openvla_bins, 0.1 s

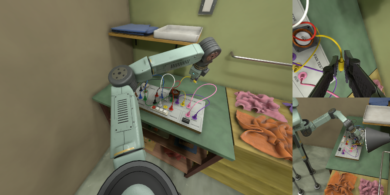R 300 -118 623, 20 30 93, 70 -71 8, 13. Base. Camera 513, 0 -73 -69

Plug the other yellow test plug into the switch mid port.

119 133 116 136 136 152 25 128 128 128
